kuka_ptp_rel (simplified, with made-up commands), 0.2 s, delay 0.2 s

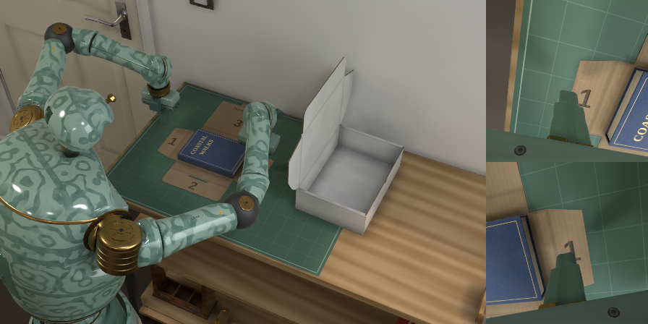R joints 91 11 -66 65 108 -112 57, 641 -42 879, 10 18 -98, 49 -86 -10, 0. L joints 128 52 -120 111 126 -89 108, 499 264 880, 0 -1 -100, 48 -88 1, 0. Torso joints 209. Base. Camera -150 -1126 2269, 39 57 -72, 81 -58 -2

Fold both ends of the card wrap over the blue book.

R: PTP_REL {A1 1.12, A2 -3.40, A3 -1.82, A4 -9.14, A5 0.41, A6 -3.28, A7 -2.57}
L: PTP_REL {A1 -2.17, A2 -0.18, A3 -0.30, A4 -0.10, A5 -2.83, A6 1.58, A7 -0.50}
